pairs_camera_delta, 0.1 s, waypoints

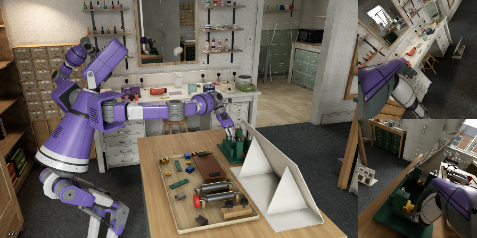R 292 94 1474, 28 87 41, 20 36 -91, 27, tips 15 31 124, 15 64 125, 4 82 118, -12 74 111. L -534 -337 1867, 2 93 37, -39 35 -85, 96, tips 15 12 123, 21 -106 124, 4 -106 125, -13 -107 122. Base. Camera 1580, -2 -93 -37

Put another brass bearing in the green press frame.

R: position x=+1 y=+9 z=+3 rotation rx=+0.5 ry=+0.1 rz=-0.1 grip=-16 thumb thumb_x=+6 thumb_y=+39 thumb_z=-20 index index_x=+9 index_y=-42 index_z=-24 middle middle_x=+0 middle_y=+0 middle_z=+0 ring ring_x=+0 ring_y=+0 ring_z=+0 | L: position x=+1 y=+0 z=+0 rotation rx=+0.0 ry=+0.5 rz=+0.2 | base forward=+0 left=+1 turn_left=+0.0
